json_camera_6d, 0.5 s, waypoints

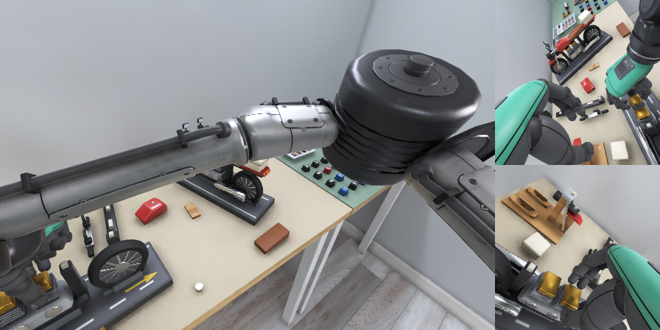R -288 156 296, -11 82 56, -65 -49 58, 33, tips 15 19 125, 24 67 126, 7 67 125, -10 42 57, -22 41 51. L -385 4 196, -7 84 54, -65 37 -66, 38, tips 14 -20 124, 24 -73 125, 6 -73 125, -10 -40 66, -21 -39 59. Base. Camera 425, 7 -84 -54
{"right": {"position": [-0.288, 0.156, 0.296], "rotation": [-0.755, 0.297, -0.585, -0.646, -0.490, 0.585], "gripper": 0.033, "thumb": [0.015, 0.019, 0.125], "index": [0.024, 0.067, 0.126], "middle": [0.007, 0.067, 0.125], "ring": [-0.010, 0.042, 0.057], "little": [-0.022, 0.041, 0.051]}, "left": {"position": [-0.385, 0.004, 0.196], "rotation": [0.755, 0.396, -0.522, -0.652, 0.371, -0.661], "gripper": 0.038, "thumb": [0.014, -0.020, 0.124], "index": [0.024, -0.073, 0.125], "middle": [0.006, -0.073, 0.125], "ring": [-0.010, -0.040, 0.066], "little": [-0.021, -0.039, 0.059]}, "base": [0.000, 0.000, 0.000]}

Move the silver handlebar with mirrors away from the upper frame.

{"right": {"position": [-0.285, 0.140, 0.286], "rotation": [-0.754, 0.297, -0.585, -0.647, -0.491, 0.584], "gripper": 0.042, "thumb": [0.015, 0.018, 0.124], "index": [0.024, 0.075, 0.125], "middle": [0.006, 0.075, 0.125], "ring": [-0.010, 0.040, 0.063], "little": [-0.021, 0.040, 0.058]}, "left": {"position": [-0.381, 0.010, 0.212], "rotation": [0.755, 0.396, -0.523, -0.652, 0.371, -0.661], "gripper": 0.027, "thumb": [0.016, -0.031, 0.123], "index": [0.023, -0.067, 0.124], "middle": [0.006, -0.068, 0.124], "ring": [-0.010, -0.040, 0.066], "little": [-0.022, -0.040, 0.059]}, "base": [0.000, 0.000, -0.001]}
